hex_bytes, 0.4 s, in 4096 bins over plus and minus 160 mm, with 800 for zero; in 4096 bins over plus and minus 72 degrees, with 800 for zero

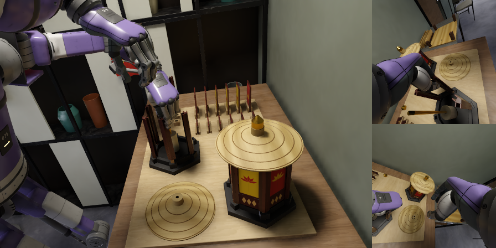R -127 189 491, -1 100 0, 94 0 -34, 34, tips 15 22 124, 21 72 125, 4 71 125, -12 72 122. L -110 377 600, 1 100 0, -55 0 83, 1, tips 16 -35 124, 16 -55 125, 7 -45 63, -10 -43 56. Base. Camera 564, -8 54 84, 99 15 0

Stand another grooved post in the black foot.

800800800800800800A3A8008008008008008008008008008008008008017FB882800800800FFF800800800800800800800800800800800800800800800
